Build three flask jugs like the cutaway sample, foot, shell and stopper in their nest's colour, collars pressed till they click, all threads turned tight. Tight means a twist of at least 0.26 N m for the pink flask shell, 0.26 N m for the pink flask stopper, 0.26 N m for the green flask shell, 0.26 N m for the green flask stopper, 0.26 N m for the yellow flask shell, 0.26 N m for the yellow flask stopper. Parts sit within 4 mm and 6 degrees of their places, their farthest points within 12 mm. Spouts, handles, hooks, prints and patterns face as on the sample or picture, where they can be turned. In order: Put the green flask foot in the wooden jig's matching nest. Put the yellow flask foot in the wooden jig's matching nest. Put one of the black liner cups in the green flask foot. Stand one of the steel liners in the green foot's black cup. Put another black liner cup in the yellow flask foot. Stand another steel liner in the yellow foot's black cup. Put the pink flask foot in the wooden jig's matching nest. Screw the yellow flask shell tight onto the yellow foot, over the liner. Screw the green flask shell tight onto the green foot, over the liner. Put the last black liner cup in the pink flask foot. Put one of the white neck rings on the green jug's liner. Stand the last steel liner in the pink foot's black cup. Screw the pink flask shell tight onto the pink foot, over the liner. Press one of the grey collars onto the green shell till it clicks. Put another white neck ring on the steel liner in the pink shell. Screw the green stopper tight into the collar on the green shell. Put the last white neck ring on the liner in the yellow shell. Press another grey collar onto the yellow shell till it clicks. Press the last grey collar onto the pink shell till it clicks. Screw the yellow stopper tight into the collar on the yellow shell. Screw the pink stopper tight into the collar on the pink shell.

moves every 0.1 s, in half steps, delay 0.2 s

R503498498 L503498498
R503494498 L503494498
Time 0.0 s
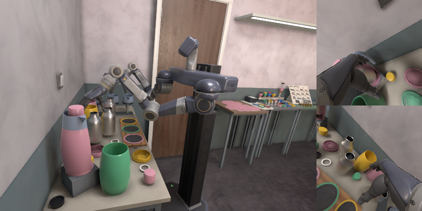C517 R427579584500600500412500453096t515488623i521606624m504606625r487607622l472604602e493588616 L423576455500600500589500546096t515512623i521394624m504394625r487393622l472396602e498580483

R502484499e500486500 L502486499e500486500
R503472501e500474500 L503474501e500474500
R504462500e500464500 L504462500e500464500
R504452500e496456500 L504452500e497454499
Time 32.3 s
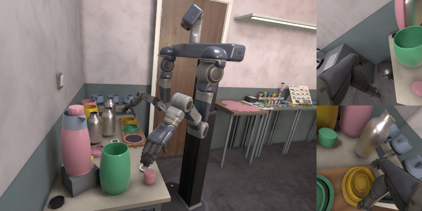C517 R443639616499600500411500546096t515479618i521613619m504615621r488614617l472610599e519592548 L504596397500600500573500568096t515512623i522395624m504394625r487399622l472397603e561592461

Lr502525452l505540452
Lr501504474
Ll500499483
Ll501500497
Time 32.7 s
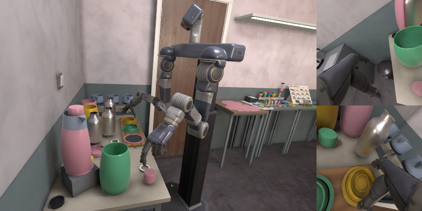C517 R443639616499600500411500546096t515479618i521613619m504615621r488614617l472610599e519592548 L504596397500600500573500568096t515512623i523394624m506394625r490460571l479463569e561592461

Lr500500499l501500498 B504499497
B514497486
B527495473
B539492461
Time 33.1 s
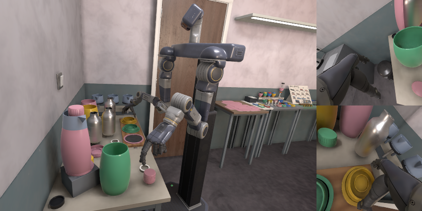C517 R444639616499600500412499547096t515479618i521613619m504615621r488614617l472610599e518592548 L503596397500600500574500568096t515512623i523394624m506394625r490460567l479462561e561592461

B546490455
B547490453
B543491457
R506498503 L508496502 B534492465
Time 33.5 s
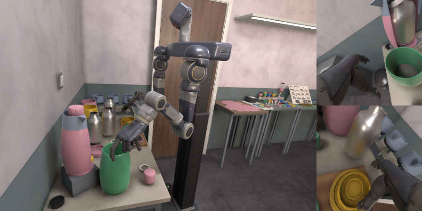C517 R439639625499600500418500557096t515479618i521613619m504615621r488614617l472610599e507592548 L470597400500600501581500558096t515512623i523394624m506394625r490460566l479461560e539592456

B521495478
B508498492
hold
hold
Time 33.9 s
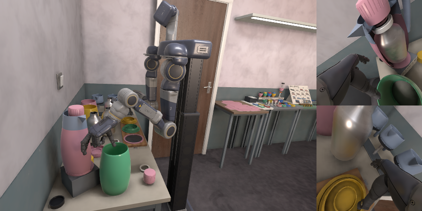C517 R436639632500600500423500564096t515479618i521613619m504615621r488614617l472610599e496592550 L447596405501600500586499551096t515512623i523394624m506394625r490460566l479461560e518592455

hold
hold
hold
hold
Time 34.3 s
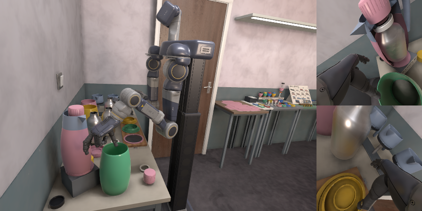C517 R437639632499600500423500564096t515479618i521613619m504615621r488614617l472610599e496592550 L449596405500600500586500551096t515512623i523394624m506394625r490460566l479461560e518592455

hold
hold
hold
L498500488500504500500t500495501i500508501m500505500
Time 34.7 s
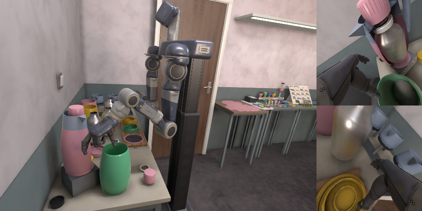C517 R436639632499600500423500564096t515479618i521613619m504615621r488614617l472610599e495592550 L448596405500600500586500551096t515512623i523394624m506394625r490460566l479461560e518592455

L493500472500512500500t500488501i500515501m500512500
L487500448500520500500t500488501i501514500m500512500
L481500426500528500500t500487500i501511500m500512500
L478498416500532500500t500488500i500512500m500512500
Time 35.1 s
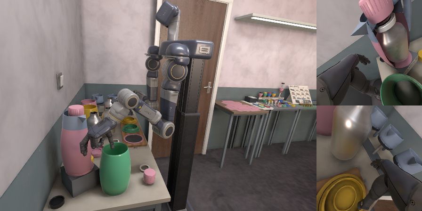C517 R436639632499600500423500564096t515479618i521613619m504615621r488614617l472610599e495592550 L447596401500600500589499545084t515504624i523407626m506402625r490460566l479461560e514592454

L476498417499534503500t500487500i500513500m500512500
L469498433499536503500t500488500i500512500m500512500
L462498453498536501500t500489500i500505500m500512500
L452498476497534499500t500492500i500504500m500505500
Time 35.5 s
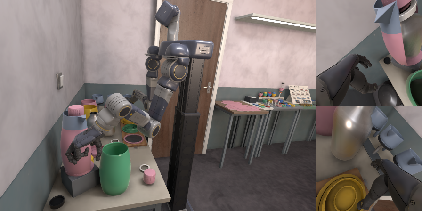C517 R436639632499600500423500564096t515479618i521613619m504615621r488614617l472610599e495592550 L441596383500600501598500522054t515488624i524422625m506417625r490460566l479461560e496587445

L443498497498534501500t500498500m500505500
L434500521498534501500t500502500i500501500m500501500
L431502536500534500500t500495499i500504499m500505499r500500499l500499499
L436512541500530500500t500498500i500501500m500501500
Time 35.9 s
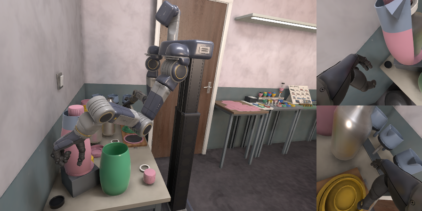C517 R436639632499600500423500564096t515479618i521613619m504615621r488614617l472610599e495592550 L429596379500600500600500495038t515480624i524427625m506426625r490460566l479461560e486581435

L443524537499526503500t500493499i500503500m500503499l500500499
L453540531499520503500t500501500i500498500m500499500l500500501
L465554524500516500500i500499500
L481572515500510500500r500500501
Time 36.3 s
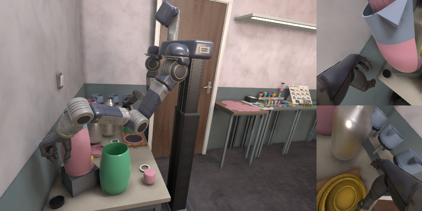C517 R436639632499600500423500564096t515479618i521613619m504615621r488614617l472610599e495592550 L415600388500600500596500473032t515476624i524430625m506429625r490460566l479461559e481578434

L491584508501504502500
L497594504501502502500
L503598501
L503602501
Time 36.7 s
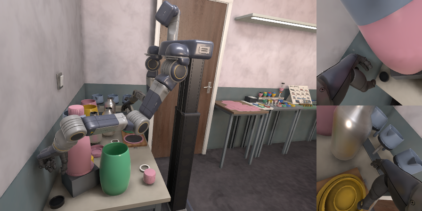C517 R436639632499600500423500564096t515479618i521613619m504615621r488614617l472610599e495592550 L410617391500600500594500467035t515479624i524428625m506428625r490460566l479461560e482579435

L503598501
L503584501
L502566499
L502536499
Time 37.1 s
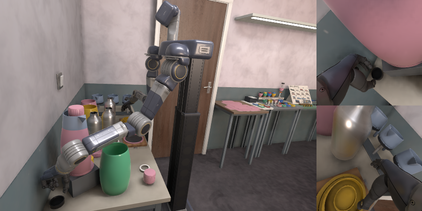C517 R436639632499600500423500564096t515479618i521613619m504615621r488614617l472610599e495592550 L410640391500600501594500466036t515479624i524428625m506428625r490460566l479461560e485580435

L502510499
hold
L501498502
hold
hold
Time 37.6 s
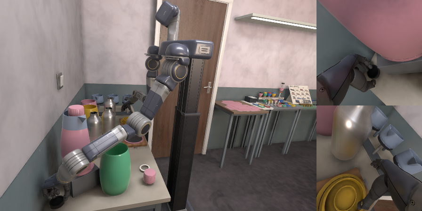C517 R436639632499600500423500564096t515479618i521613619m504615621r488614617l472610599e495592550 L410647391500600500594500466036t515479624i524428625m506428625r490460566l479461560e484580433

L506504499
L510512497
L510518497
L510520497498500501500
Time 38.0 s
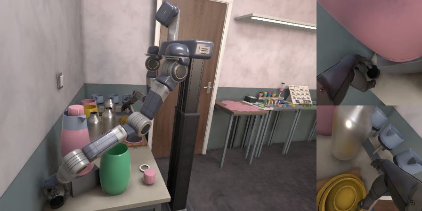C517 R436639632499600500423500564096t515479618i521613619m504615621r488614617l472610599e495592550 L410647391500600500594500466036t515479624i524428625m506428625r490460566l479461560e484580433

L509520495
L511518496
L518508492
L525502488
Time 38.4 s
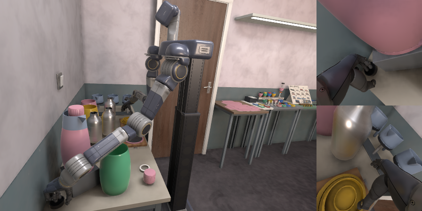C517 R436639632499600500423500564096t515479618i521613619m504615621r488614617l472610599e495592550 L412652390500600500594500466036t515479624i524428625m506428625r490460566l479461560e485580432

L529500486
L532500487
L530498488
L525494491
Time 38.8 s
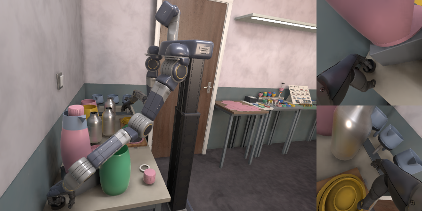C517 R436639632499600500423500564096t515479618i521613619m504615621r488614617l472610599e495592550 L417653387500600500594500467036t515479624i524428625m506428625r490460566l479461560e487581432

L508486498
L490478506t500505500i500495500m500495500
L472478511500504500500t500513500i500487500m500487500
L464484513500508500500t500515500i500485500m500485500e472484495
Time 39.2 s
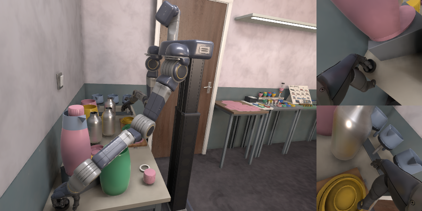C517 R436639632499600500423500564096t515479618i521613619m504615621r488614617l472610599e495592550 L421652385499600500594500467036t515479624i524428625m506428625r490460566l479461560e489582432

L470490512500506500500
L482494508500504500500
L491498505
L498498501500502500500
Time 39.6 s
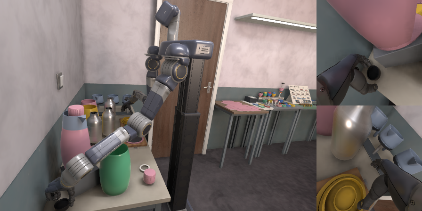C517 R436639632499600500423500564096t515479618i521613619m504615621r488614617l472610599e495592550 L414649388500600499593500463065t515493624i524413625m506413625r490460566l479461560e485580432

L501498502
hold
hold
hold
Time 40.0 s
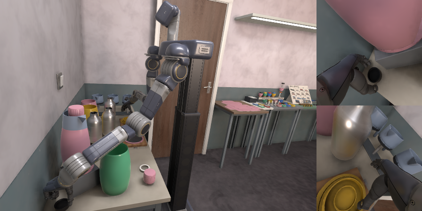C517 R436639632499600500423500564096t515479618i521613619m504615621r488614617l472610599e495592550 L413648388500600500592500462067t515495624i524412625m506412625r490460566l479461560e484579431

L501512502
L499524503
L499526503
L501520502
L502510499
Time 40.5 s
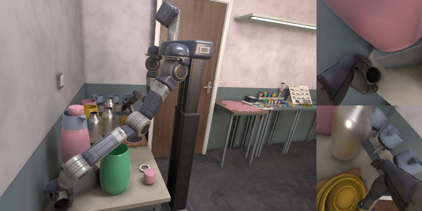C517 R436639632499600500423500564096t515479618i521613619m504615621r488614617l472610599e495592550 L413651389500600500592500462067t515495624i524412625m506412625r490460566l479461560e484578431

L502502499
hold
Lt500494500i500505500m500504500
Lt500488500i500512500m500512500
Lt500497500i500501500m500501500
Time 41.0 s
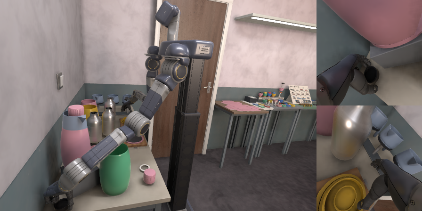C517 R436639632499600500423500564096t515479618i521613619m504615621r488614617l472610599e495592550 L413654389500600500592500462067t515495624i524412625m506412625r490460566l479461560e483578430

Lt500494500i500502500m500502500r500499499l500500499
Lt500490500i499504500m500503500r500500497l500500497
Lt501487499i499507500m500506499l501500497
Lm500505499r500500497
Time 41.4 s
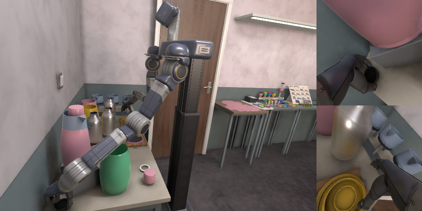C517 R436639632499600500423500564096t515479618i521613619m504615621r488614617l472610599e495592550 L413654389500600500592500462055t515487624i524417625m506417625r490460566l479461560e483578430

Lt501489498i500507499m500507499r500500497l501499497
Lr500500497
Lr500500497l500500498
Lm500505499r500500497l500500498
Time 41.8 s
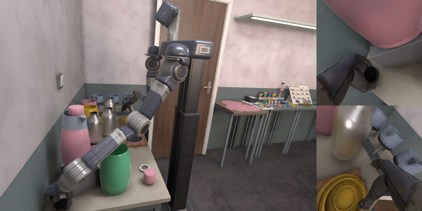C517 R436639632499600500423500564096t515479618i521613619m504615621r488614617l472610599e495592550 L413654389500600500592500462049t515484624i524421625m506419625r490460562l479460556e483578430

hold
Lt500488499i499505500r500499498l500499498
R500498500 L501496502
R500486496 L501486502
R499470489 L503474501r499499499l500499498
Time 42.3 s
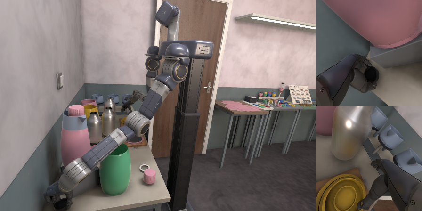C517 R436639632499600500423500564096t515479618i521613619m504615621r488614617l472610599e495592550 L413654389500600500592500462049t515484624i524421625m506420625r490460558l479460553e483578430

R496446481500498500500 L508454498500496500500
R493424476 L514436497500492500500
R492410473500498500500 L532430491500482500500m500506499r500499499
R491406471 L548428484502472499500
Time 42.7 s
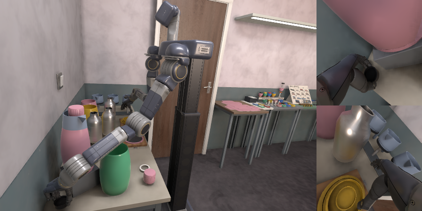C517 R436632629499600500423500564096t515479618i521613619m504615621r488614617l472610599e498592550 L413648389500600499593500463049t515484624i524421626m506419625r490459557l478458551e484579432

R490404469498498501500 L558428481502466499500
R490406466498496501500 L563428481500464500500
R489410465 L563430481500464500500
R488420458499498498500 L563430481502464499500
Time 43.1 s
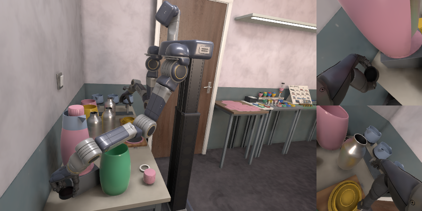C517 R433612623499600500422499563096t515479618i521613619m504615621r488614617l472610599e494592550 L422633386500600500598500481049t515484624i524421626m506419625r490458556l478458551e492585439

R481446442499498498500 L563428481502464499500
R477472430 L563428481500464500500
R481490442500498500500 L562428479500464500500
R489498460 L564430480500464500500
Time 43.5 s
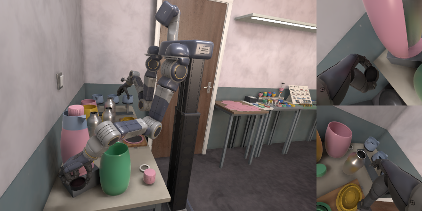C517 R430595613499600500421500561096t515479618i521613619m504615621r488614617l472610599e486592550 L436617381500600500600500509049t515484624i524421626m506419625r490458556l478458551e498588444

R495500480 L561432482500466500500
R497500495 L555436483501468497500
L539452487502476499500
R500500500 L524472493500486500500
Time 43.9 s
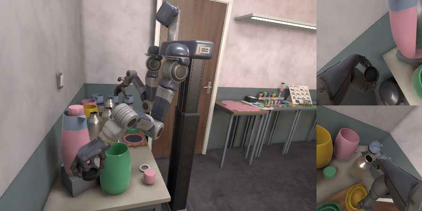C517 R426594603499600500421499561096t515479618i521613619m504615621r488614617l472610599e492592550 L449601377499600500593501536049t515484624i524421626m506419625r490458556l478458551e500589444

L514486497
hold
hold
L500500500500500500500
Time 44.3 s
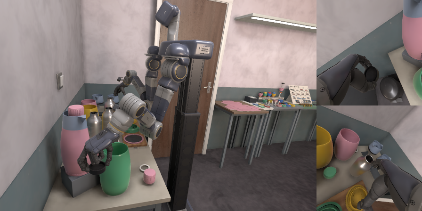C517 R426594603500600500421500561096t515479618i521613619m504615621r488614617l472610599e492592550 L455594375500600500588500547049t515484624i524421626m506419625r490458556l478458551e499588443

hold
hold
hold
B498496500
B495489500
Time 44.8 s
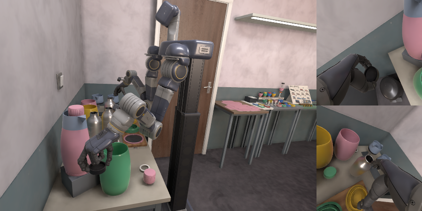C517 R426594603499600500420500561096t515479618i521613619m504615621r488614617l472610599e492592550 L455594375500600500588500547049t515484624i524421626m506419625r490458556l478458551e498588443

B492480500
B489472500
Lt502489498r500499499 B486464500
B483458500
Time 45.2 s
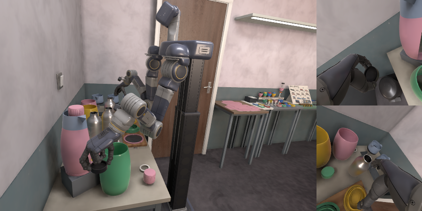C517 R427593607499600501420499561096t515479618i521613619m504615621r488614617l472610599e493592555 L456595378500600501588500547049t515484624i524421626m506419625r490458556l478458551e499588447

B481453500
L503498501 B479448500
B477443500
B475440500
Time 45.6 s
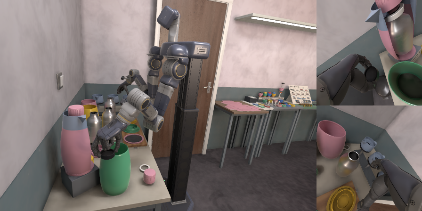C517 R429594627499600500421500561096t515479618i521613619m504615621r488614617l472610599e495592574 L458594399500600500588500547049t516484624i524420626m506420625r490457556l478458550e501588467

B475438499
B474437499
B474437500
Lt500489498 B475438500
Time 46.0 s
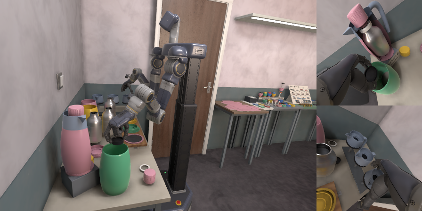C517 R433594655499600500421500561096t515479618i521613619m504615621r488614617l472610599e499592603 L462594427500600500588500547049t516484624i524420626m506420625r490457556l478458550e505588495

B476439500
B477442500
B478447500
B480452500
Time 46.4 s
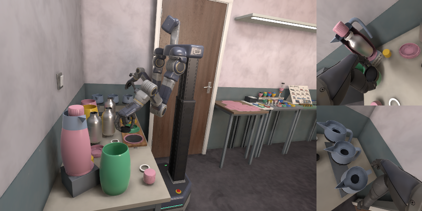C517 R436594686499600500421500561096t515479618i521613619m504615621r488614617l472610599e502592632 L465594457500600500588500547049t516484624i524420626m506420625r490457556l478458550e508588525

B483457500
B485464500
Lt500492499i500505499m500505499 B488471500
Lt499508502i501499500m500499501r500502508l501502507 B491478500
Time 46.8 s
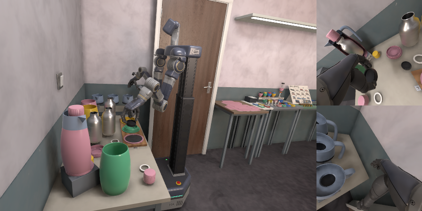C517 R439594709499600500421500561096t515479618i521613619m504615621r488614617l472610599e505592656 L468594481500600500588500547040t516478623i523424625m506423625r490457556l478458550e511588548

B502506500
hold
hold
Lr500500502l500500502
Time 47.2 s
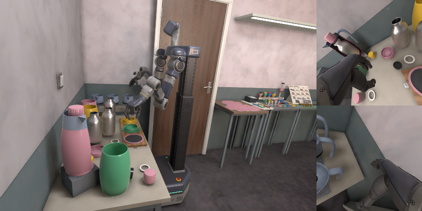C517 R440595719499600499421500561096t515479618i521613619m504615621r488614617l472610599e506592664 L470593491500600499588501547039t515479624i524426625m506425625r490459562l479460556e512588556

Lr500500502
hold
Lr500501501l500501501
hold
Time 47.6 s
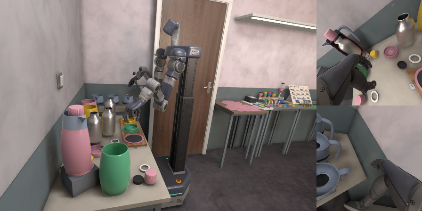C517 R440593713500600501420499561096t515479618i521613619m504615621r488614617l472610599e506592661 L469595484500600501588500547043t515482624i524425625m506424625r490459565l479460559e512588554

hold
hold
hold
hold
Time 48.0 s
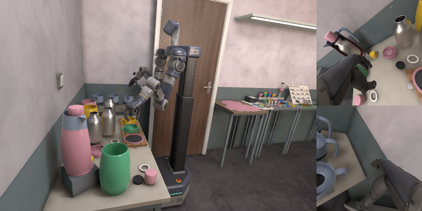C517 R440594715500600500421500561096t515479618i521613619m504615621r488614617l472610599e506592662 L469594486500600500588500547043t515482624i524425625m506424625r490460566l478461560e512588554

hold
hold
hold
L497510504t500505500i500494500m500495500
